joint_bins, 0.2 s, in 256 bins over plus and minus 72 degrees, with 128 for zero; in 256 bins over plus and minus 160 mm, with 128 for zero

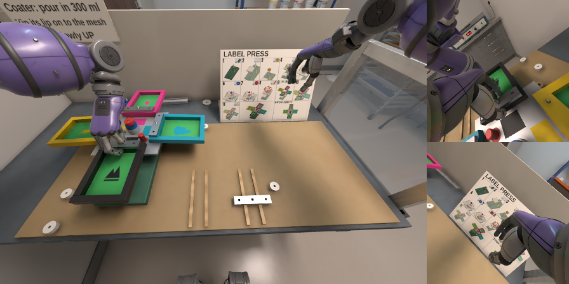R joints 142 59 -109 86 93 -55 14, 618 -304 229, 0 0 -100, 97 25 0, 39, tips 15 20 124, 24 73 125, 6 74 125, -10 40 66. L joints 132 43 -113 82 121 -108 -145, 459 263 137, 0 1 -100, 100 -4 0, 29, tips 15 -24 124, 23 -68 125, 7 -69 125, -10 -41 60. Torso joints 389. Base. Head -3 50. Camera 177 -3 464, 65 -3 -76, -4 -100 0

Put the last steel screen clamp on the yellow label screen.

128 128 128 128 128 128 128 105 128 128 128 128 128 128 128 128 128 128 128 128 130 128 129 128 129 125 129 79 128 128 128 128 127 128 128 128 128 128 129 131 128 128 128 128 128 128
